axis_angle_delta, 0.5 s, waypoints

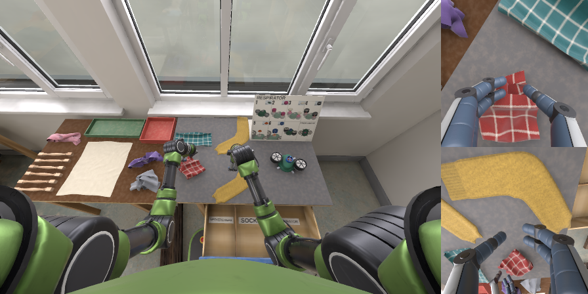R 485 -61 882, 1 14 -99, -100 6 0, 27, tips 0 -22 146, 12 21 147, -12 21 147. L 569 200 809, 18 20 -96, 49 -87 -9, 27, tips 0 23 145, 12 -21 147, -12 -21 146. Base. Head 0 57. Camera 103 0 1651, 54 0 -84, 0 -100 0

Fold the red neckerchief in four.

right position: 0.0 0.0 0.0; rotation: -0.20 -0.47 0.86 0.2; gripper: 2.7; thumb: 0.0 -0.1 0.0; index: 0.0 0.0 0.0; middle: 0.0 0.1 -0.1
left position: -0.3 -0.5 -2.9; rotation: 0.35 -0.18 -0.92 3.4; gripper: 2.7; thumb: 0.0 0.0 0.0; index: 0.0 0.0 0.0; middle: 0.0 0.0 0.0
base: 0.0 0.0 0.0
